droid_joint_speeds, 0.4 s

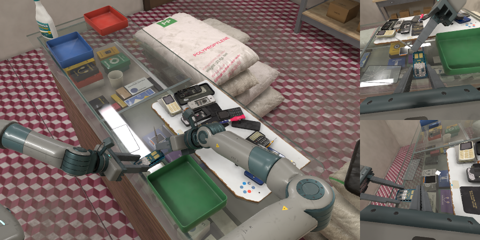R joints 94 53 -103 106 -66 34 1, 652 -136 33, 26 72 -64, 67 -62 -42, 2. L joints 89 24 -99 126 -143 62 73, 581 -80 17, 54 -52 -66, -69 -72 0, 46. Torso joints 683. Camera -62 -363 934, 68 14 -72, 17 -99 -4

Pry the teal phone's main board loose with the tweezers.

[0.03, -0.01, 0.00, 0.02, -0.01, 0.01, 0.04, 1.00, 0.00, 0.00, 0.00, 0.00, 0.00, 0.00, 0.00, 0.72, 0.000]
